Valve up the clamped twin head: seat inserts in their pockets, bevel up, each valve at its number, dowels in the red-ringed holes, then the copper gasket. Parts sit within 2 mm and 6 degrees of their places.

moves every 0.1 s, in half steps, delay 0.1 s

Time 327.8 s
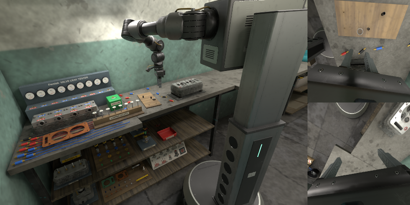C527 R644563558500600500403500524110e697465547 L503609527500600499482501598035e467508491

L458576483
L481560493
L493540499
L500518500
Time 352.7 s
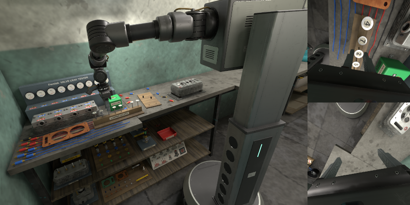C527 R644563558500600500403500524110e697465547 L423614458500600500451500587027e449509415

L500498500
L500486500
L500472500
L500454500
L503446500
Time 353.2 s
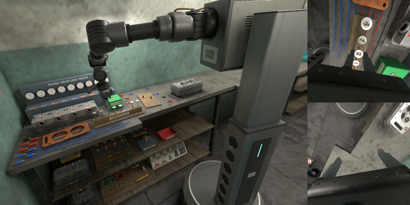C527 R644563558500600500403500524110e697465547 L423611458500600500451500587026e449509413

L503452500
L507464496
L521472484
L537476472501500499500
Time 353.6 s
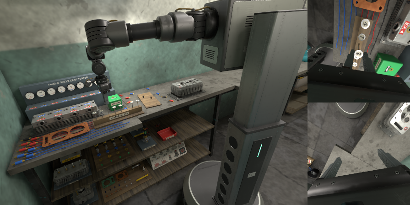C527 R644563558500600500403500524110e697465547 L423602457500600500451500587026e450508409

L546482466503500500500
L544488468
L536494476
L534498488500500500500e509494476
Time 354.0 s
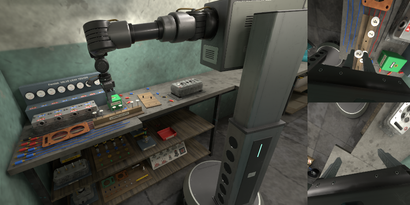C527 R644563558500600500403500524110e697465547 L431598452499600501451499587026e454509399

L551496501501500501500e505486483
L574494515e501482493
L592490534e495486511
L600490548503500500500
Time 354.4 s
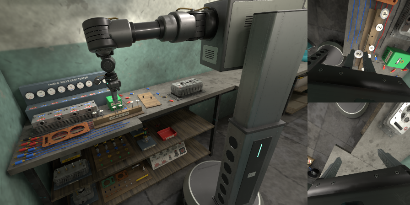C527 R644563558500600500403500524110e697465547 L441598451498600502451498587026e455507395

L601490562504500501500
L598492568504500501500
L594492572504500501500
L593492574506500500500
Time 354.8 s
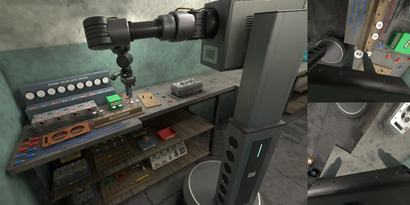C527 R644563558500600500403500524110e697465547 L461596463497600504451495587026e451506405

L593492574504500501500
L593492576504500501500e484506633
L589492578504500501500e496500644
L589490581504500501500e506486657
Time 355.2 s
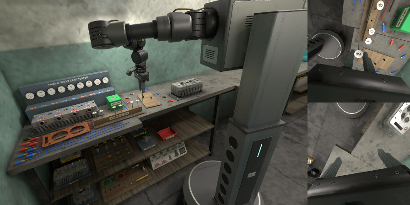C527 R644563558500600500403500524110e697465547 L479594478496600507451492587026e447508427

L590492579504500501500e523472668
L589492578504500501500e540456670
L589490578504500501500e556452662
L589490578e570462654
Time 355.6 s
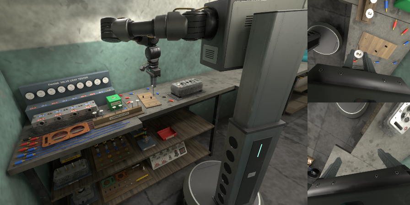C527 R644563558500600500403500524110e697465547 L496593494494599510451488586026e451503460

L589490575503500503500e579474641
L590490579504500501500e587464629
L587494577504500501500e594468613
L587490579504500501500
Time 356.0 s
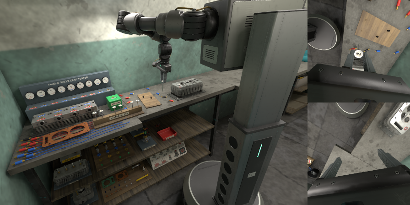C527 R644564558500600500403500524110e697465547 L514591510493599512451486586026e466496489

L589492575
L589490578504500501500
L589492578506500503500
L587494579506500503500e597492561
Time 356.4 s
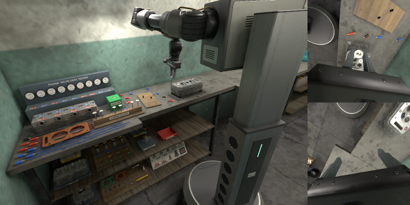C527 R644563558500600500403500524110e697465547 L531589526492599514451483586026e484492508

L586496578504502501500
L579498574504500501500
L564508560
L545514545503500500500
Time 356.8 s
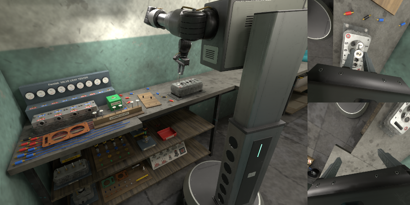C527 R644563558500600500403500524110e697465547 L548589541490598517452480585026e503492519

L522516523
L506512508
L499508501
hold
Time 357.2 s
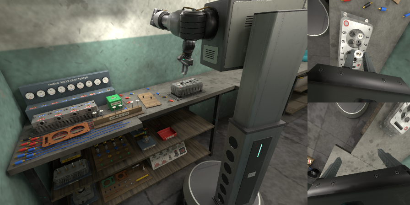C527 R644563558500600500403500524110e697465547 L554591548490598518452479585026e509495522

hold
hold
L497510500
L496520502
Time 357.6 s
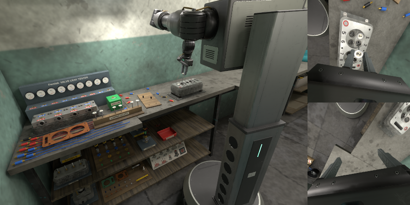C527 R644563558500600500403500524110e697465547 L554592548490598518452479585026e509495522

L497534503
L497538506500502500500
L499534504
L497522503
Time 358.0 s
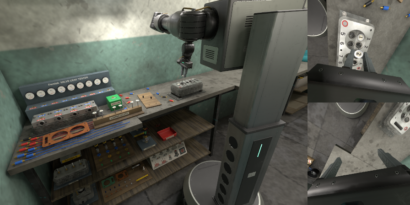C527 R644563558500600500403500524110e697465547 L553598548490598518452479585026e509500523

L499514501
L499512501
hold
L500502500
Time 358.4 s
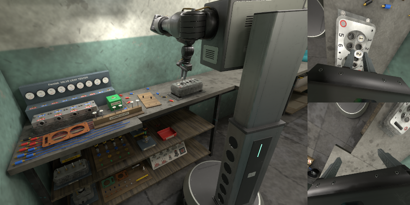C527 R644563558500600500403500524110e697465547 L553602549490598518452479586026e509503523

Le504492501
hold
hold
hold
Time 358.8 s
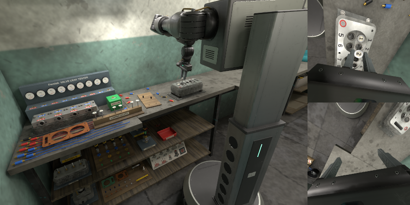C527 R644563558500600500403500524110e697465547 L553602549490598518452479585026e510502523

hold
hold
L499500499
L499500499
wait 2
L499512501
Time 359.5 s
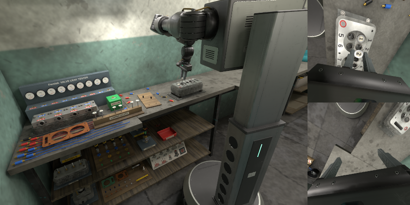C527 R644563558500600500403500524110e697465547 L553602549490598518452479586026e510502523

L497526506
L496542507
L496546510
L496538507
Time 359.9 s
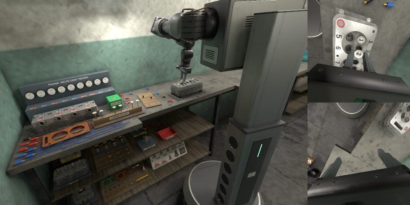C527 R644563558500600500403500524110e697465547 L552608550490598518452480586026e510506523

L497522506500500500510
L499510501500500500505
hold
hold
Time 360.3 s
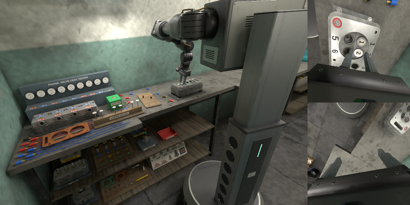C527 R644563558500600500403500524110e697465547 L552612551490598518452480586033e510511523

hold
L501492499
L500484494500500500505
L494478489
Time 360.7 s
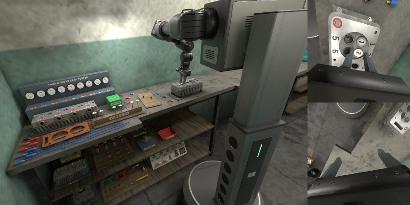C527 R644563558500600500403500524110e697465547 L552611551490598518452480586031e510510523

L481480479
L457480465
L432484447e430478472
L415486433496500499500e412480459
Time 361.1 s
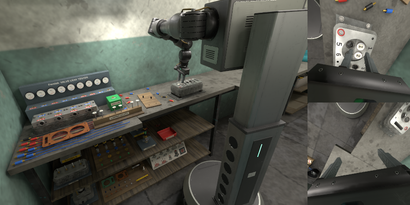C527 R644563558500600500403500524110e697465547 L546607546490598518452479586036e505507521

L407490426491500495500e399482446
L404494424491500495500
L403494425493500496500
L404496426491500497500
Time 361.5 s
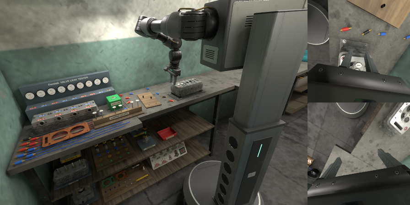C527 R644563558500600500403500524110e697465547 L528606531493599514452484586036e486504510

L406496428493498496500
L404496426494498497500e412490404
L403496425494500497500e416494394
L406494428494500497500e420508381
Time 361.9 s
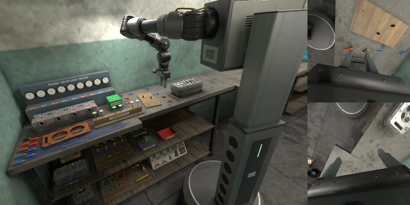C527 R644563558500600500403500524110e697465547 L509605516495599510451489587036e467503492

L406496425493500496500e424516371
L403496425493500499500
L404496426493500499500
L404498426491500497500
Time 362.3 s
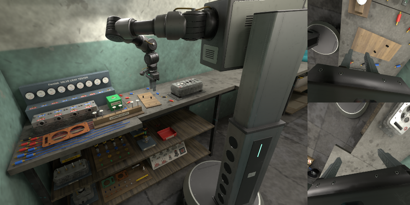C527 R644563558500600500403500524110e697465547 L490604501497600505451494587036e453504467

L406498428491500495500
L412502433493500496500
L422508440
L444514458
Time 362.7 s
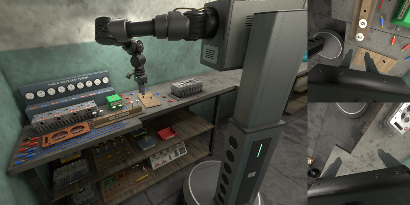C527 R644563558500600500403500524110e697465547 L472604487500600500451500587036e447505442

L467516474
L487510490
L496504499
hold
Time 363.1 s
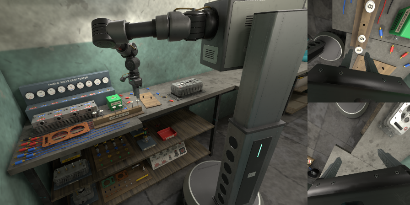C527 R644563558500600500403500524110e697465547 L466606482500600500451500587036e447507433

hold
hold
L501510499
L501522499
L501530501
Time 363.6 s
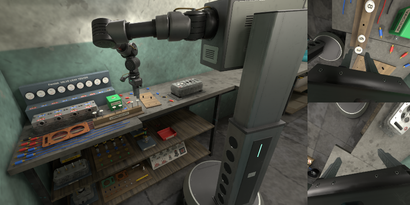C527 R644563558500600500403500524110e697465547 L466607482500600500451500587036e447507433

L501530501
L500524500
L501516499
L500508500
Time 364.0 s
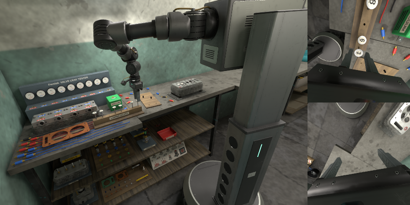C527 R644563558500600500403500524110e697465547 L466613482500600500451500587036e447508436

L500502500
hold
L500500500500500500464
hold
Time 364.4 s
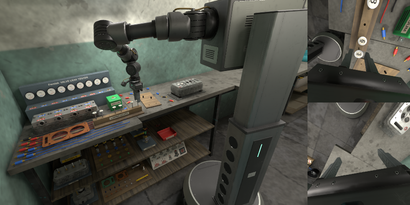C527 R644563558500600500403500524110e697465547 L466614482500600500451500587036e447509436

hold
hold
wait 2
L500498500
L500488500
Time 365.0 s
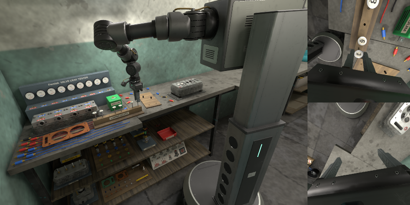C527 R644563558500600500403500524110e697465547 L466614482500600500451500587026e447509436

L500474500
L501454499
L501444499
L501452501
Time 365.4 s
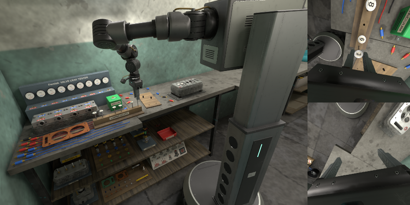C527 R644563558500600500403500524110e697465547 L466607482500600500451500587026e447508434

L506468503
L519476512
L539476526
L562476542501500501500
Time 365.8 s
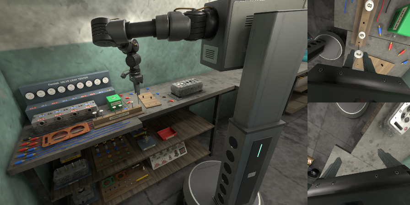C527 R644563558500600500403500524110e697465547 L469601483500600500451500587026e447506433

L582476556504500501500
L592480562506500503500
L595482565506500503500e523484615
L595484565506500503500e535480626
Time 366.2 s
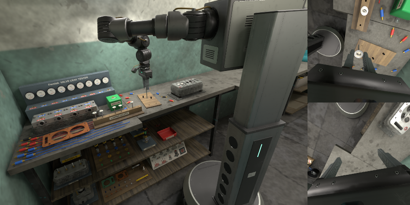C527 R644563558500600500403500524110e697465547 L484596495498600503451497587026e448504449

L595484565506500503500e543482626
L595484565506500503500e553484624
L595488562506500503500e563488620
L595486565e571488614
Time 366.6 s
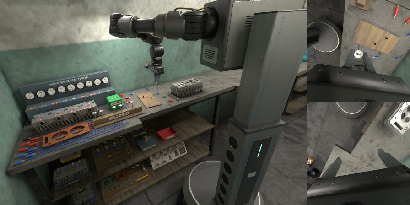C527 R644563558500600500403500524110e697465547 L503593508495600507451492587026e456500474

L598484565504500501500e580474611
L595484565506500503500e587462604
L594486564507500501500e598464595
L594488564506500503500
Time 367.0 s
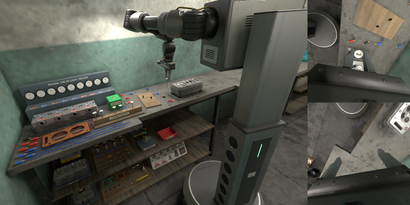C527 R644563558500600500403500524110e697465547 L522591521494599510451488587026e472495497

L594486564506500503500
L595484565
L595484565506500503500
L595486565506500503500e606476551
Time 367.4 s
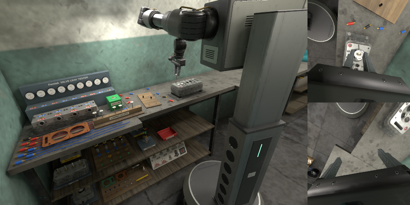C527 R644563558500600500403500524110e697465547 L541588534492599513451485586026e491492513

L595490565509500503500e617468545
L591496564509502503500
L585504561
L562520551503500500500
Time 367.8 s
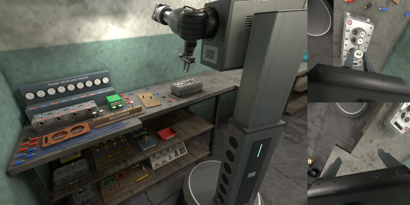C527 R644563558500600500403500524110e697465547 L559587547490598517452480586026e513488522

L539528537
L515528519
L503518508
L497510500
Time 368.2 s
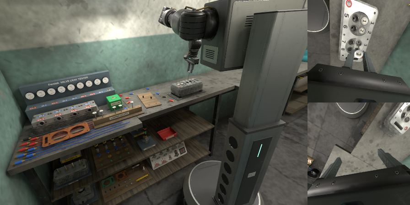C527 R644563558500600500403500524110e697465547 L566591554490598518452479585026e523493526

hold
hold
hold
L500510503
L499520504
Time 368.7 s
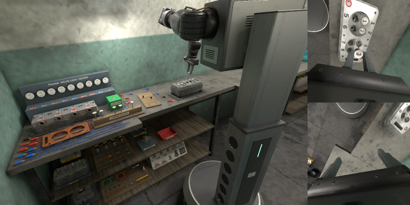C527 R644563558500600500403500524110e697465547 L566592554490598518452479585026e523494526

L497532506
L495536506
L496534504e509516503
L497522503501500501500e511510502
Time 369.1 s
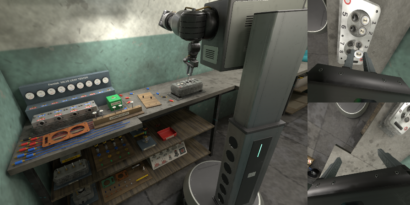C527 R644563558500600500403500524110e697465547 L566598555490598518452479585026e523498526

L500514503
L499510501
L499508501
hold
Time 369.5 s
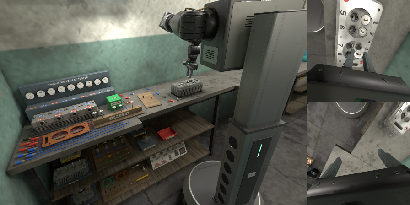C527 R644563558500600500403500524110e697465547 L565602556489598519452479585026e525500527

hold
hold
L499510501
L499524504
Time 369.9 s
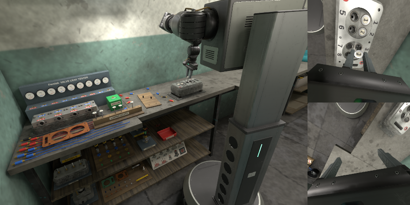C527 R644563558500600500403500524110e697465547 L565602556489598518452479585026e525501527

L496540507
L495546509
L495538506
L496524504500500500510
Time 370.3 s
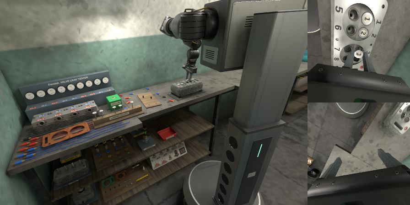C527 R644563558500600500403500524110e697465547 L564610558489598518452479585026e525506527

L499510501500500500505
hold
hold
hold
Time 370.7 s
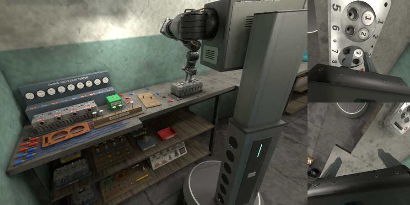C527 R644563558500600500403500524110e697465547 L564612558489598518452479585031e525509527

L501492499
L500484497500500500505
L493480490
L480480481
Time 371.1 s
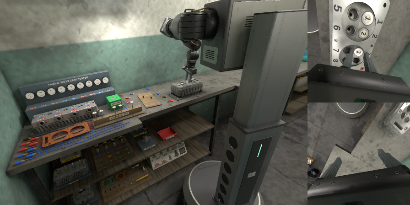C527 R644563558500600500403500524110e697465547 L564610558489598518452479585031e525508527

L454482465
L429484453e429474482
L409488439496500499500
L403490434494500497500
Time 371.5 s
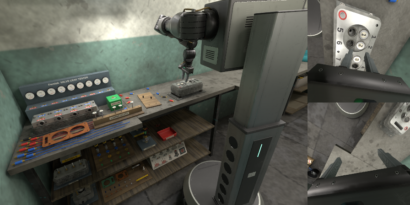C527 R644563558500600500403500524110e697465547 L554607550489598518452479585036e516504525

L399494432494500497500
L399496432494500497500e397486449
L400498434
L400498434496500499500
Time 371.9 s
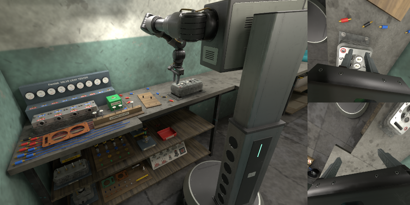C527 R644563558500600500403500524110e698465547 L534606536491599515452483586036e495501516

L399498432496500499500e389516417
L400496434496500499500
L398498434496500499500
L398498434496500499500e405516388
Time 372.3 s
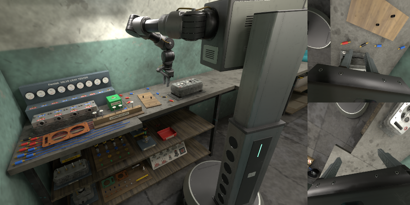C527 R644563558500600500403500524110e697465547 L515605523493599512452486586036e474502500

L400496434497500497500
L400498434
L400498434497500500500
L400498434496500499500
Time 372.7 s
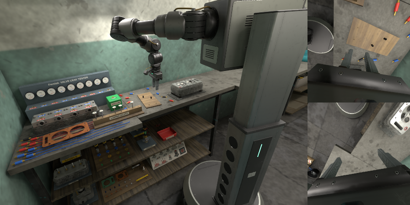C527 R644563558500600500403500524110e697465547 L495605509494599511452488587036e457504476

L402496435496500499500e456510368
L399496435496500499500
L400496434496500499500
L399496435
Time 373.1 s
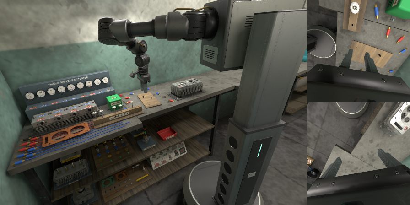C527 R644563558500600500403500524110e697465547 L475604496495600508452491587036e448506450

L400498434496500499500
L400498434
L400496434496500499500
L400496434
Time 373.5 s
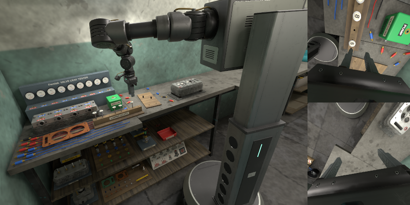C527 R644563558500600500403500524110e697465547 L455603482497600506452494587036e447507427

L399496435497500500500
L399498435497500500500
L402498435496500499500
L400498434496500499500
